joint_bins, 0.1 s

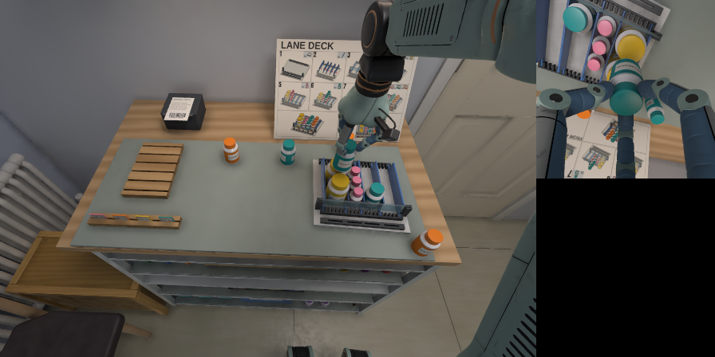R joints -6 13 96 0 62 -74, 467 51 1073, 0 1 -100, 17 98 1, 28, tips 0 -21 146, 19 11 146, -19 11 146. Torso joints 272. Base. Head 3 54. Camera 46 214 1512, 59 3 -81, 5 -100 0

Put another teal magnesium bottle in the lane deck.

138 131 126 130 129 127 23 128 128 128 128 128 128 128 128 128 128 128 128 128 128 128
